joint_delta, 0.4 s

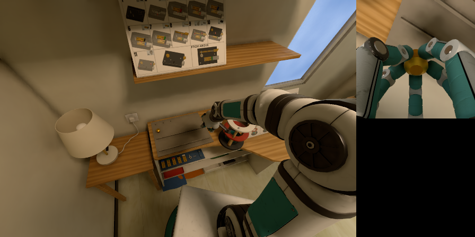R joints -14 6 129 0 21 -79, 536 123 200, 40 10 -91, -8 99 8, 23, tips 0 -18 145, 18 -6 146, 12 16 146, -12 16 146, -18 -6 146. Torso joints 674. Camera 18 203 817, 64 13 -75, 20 -98 0

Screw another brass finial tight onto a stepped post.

R608438485516616045485t500528481i461513466m476468469r524467468l537512469
